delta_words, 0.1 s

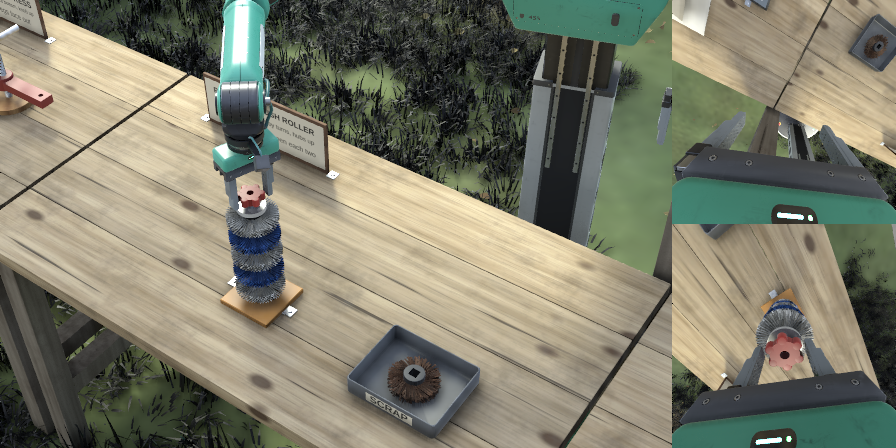R -193 1244 1420, -1 100 0, -84 0 -55, 60. L 544 1032 1280, 0 100 0, -95 0 32, 110. Camera 1518, -2 68 73, 100 3 0

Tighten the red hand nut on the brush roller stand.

R right 0 ccw 29 L right 0 tipaway 0
